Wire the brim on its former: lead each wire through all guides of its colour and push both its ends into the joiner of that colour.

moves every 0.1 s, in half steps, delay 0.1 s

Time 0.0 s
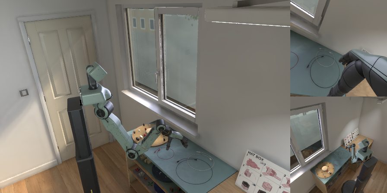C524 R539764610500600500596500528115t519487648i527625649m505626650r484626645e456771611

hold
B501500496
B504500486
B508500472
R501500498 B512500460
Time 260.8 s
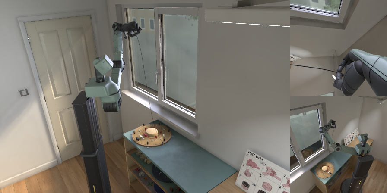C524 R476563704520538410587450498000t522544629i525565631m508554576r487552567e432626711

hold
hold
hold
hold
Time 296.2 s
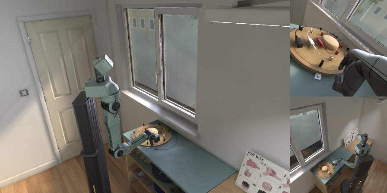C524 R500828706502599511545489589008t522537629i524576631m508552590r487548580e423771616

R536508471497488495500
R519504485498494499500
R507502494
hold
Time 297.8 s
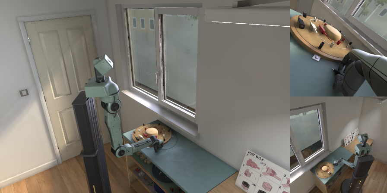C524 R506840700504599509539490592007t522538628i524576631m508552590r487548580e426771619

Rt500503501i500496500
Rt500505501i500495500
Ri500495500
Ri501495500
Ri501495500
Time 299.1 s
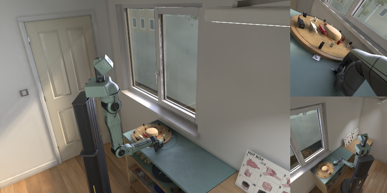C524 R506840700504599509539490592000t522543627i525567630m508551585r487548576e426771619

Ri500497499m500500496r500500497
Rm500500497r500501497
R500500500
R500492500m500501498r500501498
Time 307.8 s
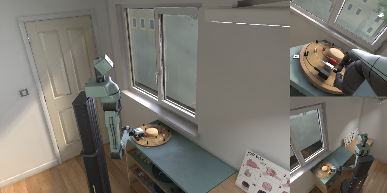C524 R464822730511596526579476556000t523545628i526566631m508554576r487552568e424771610

hold
hold
hold
hold
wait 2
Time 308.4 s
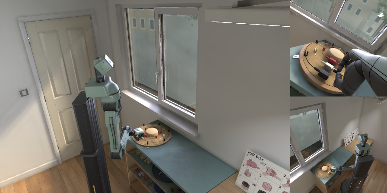C524 R464822730511596526579476556000t523545628i526566631m508554576r487552568e424771610

R498508499
R498516499
R498522500
R499522502
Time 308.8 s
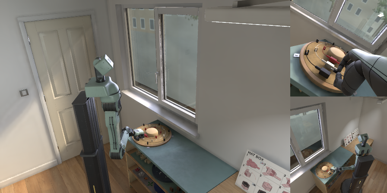C524 R464824730511596526579476556000t523545628i526566631m508554576r487552568e424771610

R499520502
R500516500502500501500
R501510496502502501500
R502502491
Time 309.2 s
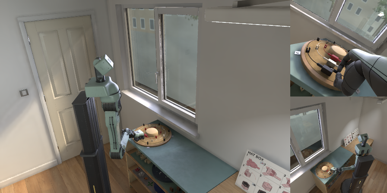C524 R464829730510596527579476556000t523545628i526566631m508554576r487552568e424771610

R501500494500502500500
hold
hold
hold
hold
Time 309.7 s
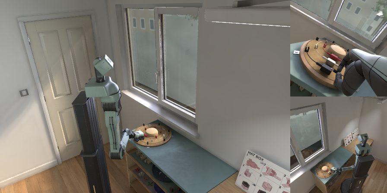C524 R464829729511596527580476555000t523545628i526566631m508554576r487552568e424771609

hold
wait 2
R501502498496504499500
R503502497489508499500
R505504495481510498500
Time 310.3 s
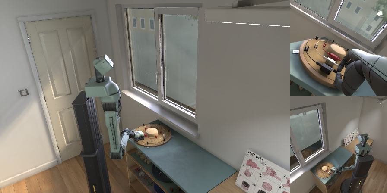C524 R464829729512596524581477554000t523545628i526566631m508554576r487552568e424771610

R506506492477512498500
R506506492474514496500
R508506492475516498500
R507508494479514499500
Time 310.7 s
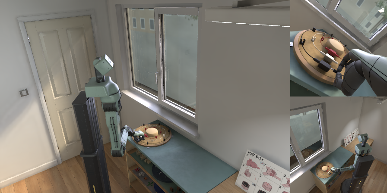C524 R466830727515599506586484549000t523545628i526566631m508554576r487552568e425771618

R505508497483510498500
R504506499491506498500
R502504501
R502504500
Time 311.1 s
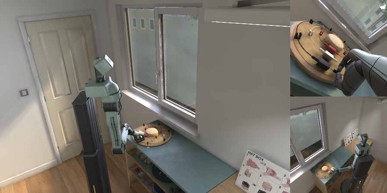C524 R467832726516599496589488544000t523544629i526566631m508554576r487552568e425771625

hold
hold
hold
hold
Rt504516491
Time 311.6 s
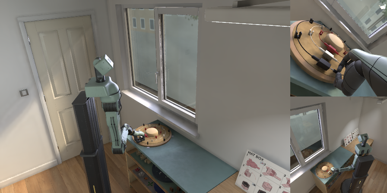C524 R467832726516599496589488544000t523544629i526566631m508554576r487552568e425771625

hold
hold
R500500500502502501500
hold
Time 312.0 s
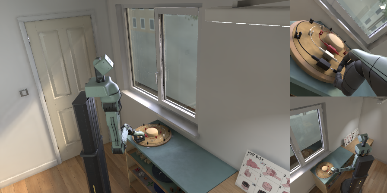C524 R467832726516599496589488544000t523544629i526565631m508554576r487552568e425771625

R500500500500500500500
hold
hold
hold
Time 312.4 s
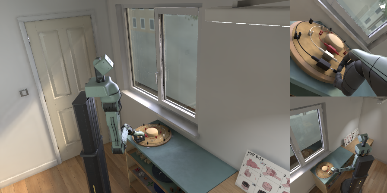C524 R467832726515599496589488544000t523544629i526565631m508554576r487552568e425771625

R499500502505494503500
R497500505507490504500
R497500505505494503500
R496500507
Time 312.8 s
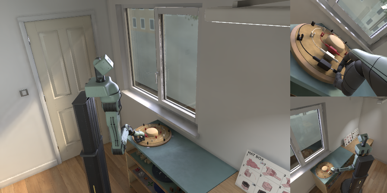C524 R466832727514599500587488547000t523544629i526565631m508554576r487552568e425771623

R496500507
R494500508
hold
hold
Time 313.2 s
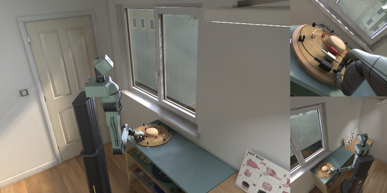C524 R466832728513599500587488547000t523544629i526566631m508554576r487552568e425771624

hold
R499500502
hold
hold
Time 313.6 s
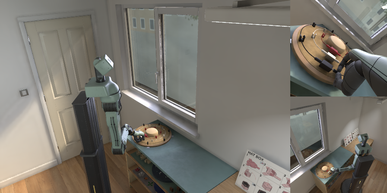C524 R466832728513599500587488547000t523544629i526565631m508554576r487552568e425771624

hold
hold
R497500503t503519489i503482488
R494500508t504525484i504477483
R494500510t505526483i505476482
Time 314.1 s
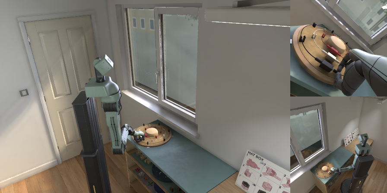C524 R465832728513599500587488547000t523544629i525566631m508554576r487552568e425771625

R493498512t505527483i505475482
R491498515
R490498517
R488498519
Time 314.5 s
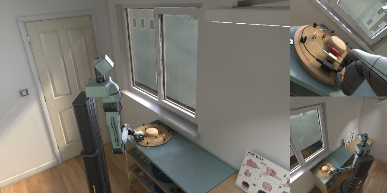C524 R465833729513599500587488547000t522545629i525566632m508554576r487552568e425771626

R487498522
hold
Rt505525483i506474480
hold
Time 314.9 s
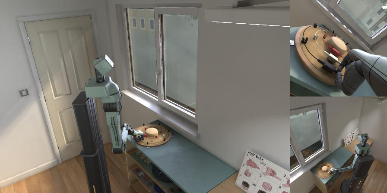C524 R464832730513599500588488547000t521546629i525566632m508554575r487552568e425771627

hold
R495498512
R498498507
R500498502
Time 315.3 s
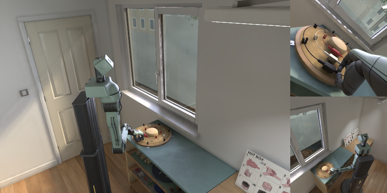C524 R464832730513599501587488547000t521546629i525566632m508554575r487552568e425771627

R502498500
R501500498
R501500498
hold
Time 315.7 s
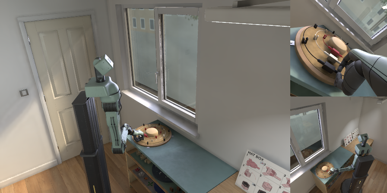C524 R464832730513599501587488548000t522546629i525566632m508554575r487552568e425771626

R502500500
Rt503520487i504480486
Rt501507496i501492496
Rt500499500i499500500
Ri500501500
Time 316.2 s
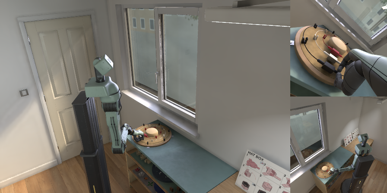C524 R464832730513599501587488547000t522545629i525566632m508554575r487552568e425771626

hold
R500502498t500499500i500502500
Rt500497500i500503500
R500500500t500494499i499508499m500499504r500499503
Ri499506499m500498508r500498507
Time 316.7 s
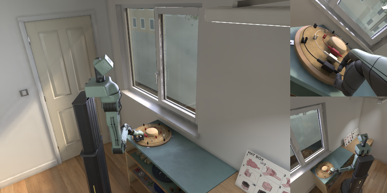C524 R464832730513599500587488547001t522542629i525569632m508554576r487552568e425771626

Rt500499500i499502499m500498509r500497508
Ri500499500m500499508r500499506
Rt500502500m500500506r500499505
Rm500500503
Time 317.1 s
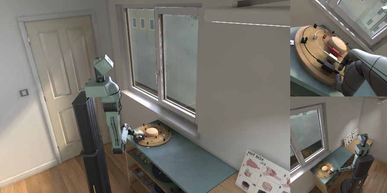C524 R464832730513599500587488547004t522539629i524573631m508552586r487549576e425771626

Rm500501502
hold
Rt500498500i500502499
R500492500t500494500i499505499
R500480500t500491501i499508500
R501466498t500490500i499510500
